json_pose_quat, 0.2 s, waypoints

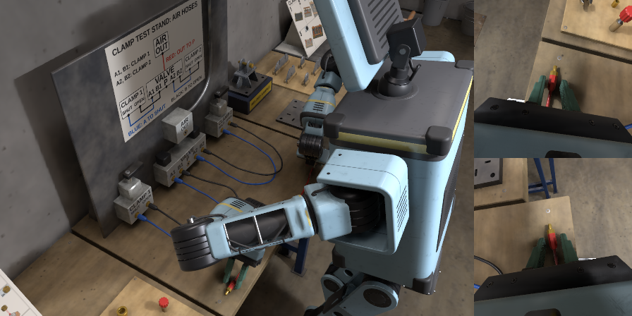R 270 -287 19, 6 -59 -81, -99 -10 0, 30. L 272 307 19, -2 60 -80, 100 1 -1, 29. Base. Camera -71 878 1082, 38 -64 -67, -86 -51 1
{"right": {"position": [0.270, -0.287, 0.019], "rotation": [0.210, 0.707, -0.636, 0.229], "gripper": 0.030}, "left": {"position": [0.272, 0.307, 0.019], "rotation": [0.228, -0.668, -0.675, -0.217], "gripper": 0.029}, "base": [0.000, 0.000, 0.000]}

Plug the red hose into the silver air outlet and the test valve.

{"right": {"position": [0.268, -0.287, 0.032], "rotation": [0.213, 0.707, -0.636, 0.227], "gripper": 0.000}, "left": {"position": [0.270, 0.306, 0.032], "rotation": [0.226, -0.668, -0.675, -0.217], "gripper": 0.000}}
